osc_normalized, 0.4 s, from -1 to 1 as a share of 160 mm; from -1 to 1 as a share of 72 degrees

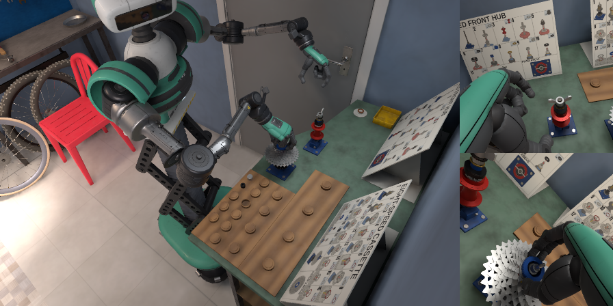R 446 -1 146, 2 1 -100, 99 -12 2, 32, tips 15 23 124, 23 69 125, 7 71 125, -10 43 56, -22 42 51. L 525 214 271, -8 -42 -90, -98 19 -1, 40, tips 15 -9 117, 15 -85 118, 6 -43 75, -9 -40 66, -21 -39 60. Base. Camera 567 -792 995, -26 62 -74, 95 28 -10

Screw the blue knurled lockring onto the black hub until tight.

[0.005, -0.007, -0.009, 0.004, -0.002, -0.635, 0.65, 0.000, 0.000, 0.000, 0.000, 0.000, 0.000, 0.000, 0.000, 0.000, 0.000, 0.000, 0.000, 0.000, 0.000, 0.000, 0.000, 0.000, 0.000, 0.000, 0.000, 0.000, 0.16, 0.000, 0.000, 0.000, 0.000, 0.000, 0.000, 0.000, 0.000, 0.000, 0.000, 0.000, 0.000, 0.000, 0.000, 0.000, 0.000, 0.000, 0.000]
